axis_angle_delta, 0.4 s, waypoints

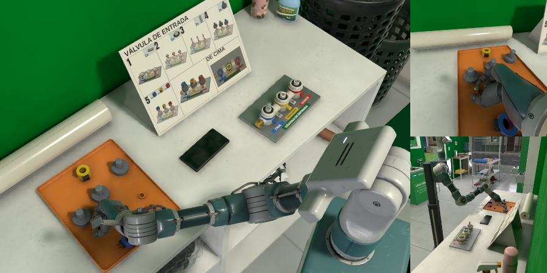R 638 3 938, 45 36 -82, 61 -79 -1, 13, tips 15 27 124, 15 67 126, 7 44 74, -10 40 66, -22 39 60. Base. Camera 147 392 2127, 23 -54 -81, -91 -41 1

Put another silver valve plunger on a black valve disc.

position: 0.1 0.0 0.1; gripper: 0.3; thumb: 0.0 0.7 0.0; index: 0.0 -0.8 0.0; middle: 0.0 0.0 0.0; ring: 0.0 0.0 0.0; little: 0.0 0.0 0.0
base: 0.0 0.0 0.0
